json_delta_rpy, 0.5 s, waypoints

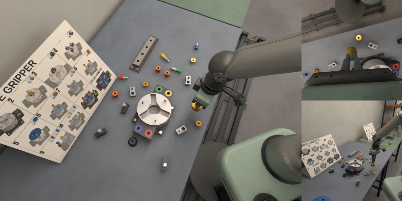R 321 209 112, 0 0 -100, -58 82 0, 11. Base. Camera 155 464 686, 37 -14 -92, -34 -94 1

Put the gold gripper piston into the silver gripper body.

{"arm": {"position": {"x": 29.4, "y": 114.7, "z": 63.2}, "rotation": {"roll": -0.1, "pitch": -0.3, "yaw": 0.4}, "grip": 0.00}, "base": {"forward": 0.0, "left": -0.1, "turn_left": 0.0}}
